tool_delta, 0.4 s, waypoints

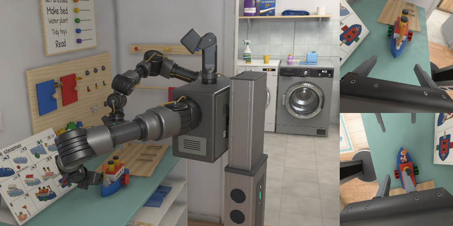R -253 581 1591, -5 98 -17, -97 0 25, 33. L -333 685 1442, 19 62 76, 97 1 -24, 101. Base. Camera 792, -1 26 97, 100 2 0

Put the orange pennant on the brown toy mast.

R478541538501481500511 L498499500500500500500 B500500500
